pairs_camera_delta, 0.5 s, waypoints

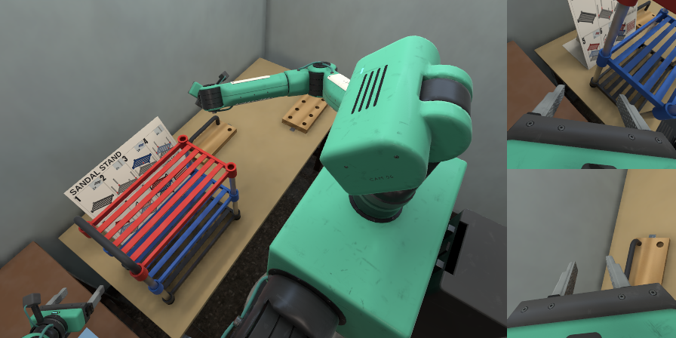R -205 -292 1131, -33 -29 90, 80 41 43, 50. L -468 336 794, -4 -24 97, 100 -6 3, 90. Base. Camera 1074, 0 -58 -82

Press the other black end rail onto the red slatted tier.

R: position x=+2 y=+103 z=+152 rotation rx=-7.1 ry=+8.6 rz=+20.1 | L: position x=+0 y=+0 z=+0 | base forward=+0 left=+0 turn_left=+0.0
